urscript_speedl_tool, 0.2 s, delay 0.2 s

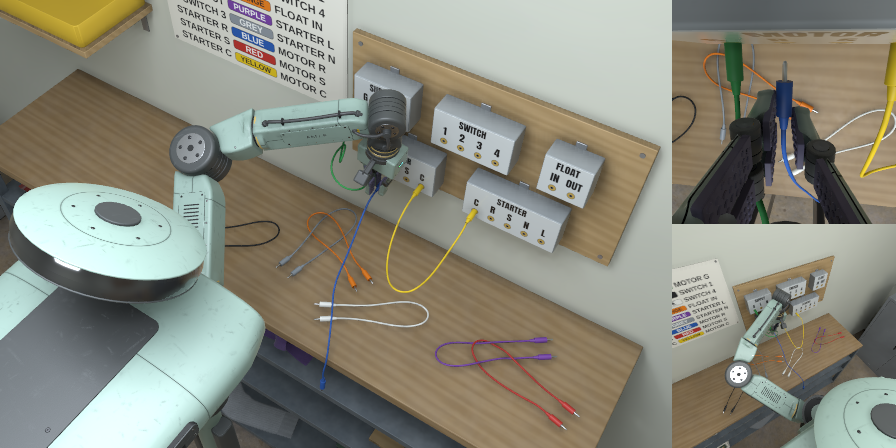R 70 1153 1057, -3 98 21, 82 14 -55, 11. Base. Camera 1410, -1 77 64, 100 1 0

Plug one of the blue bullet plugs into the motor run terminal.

speedl(in_tool([0.000, 0.000, 0.000, 0.00, 0.00, 0.00]), a=5)
rq_move(255)
set_base([0.000, 0.000, 0.00])
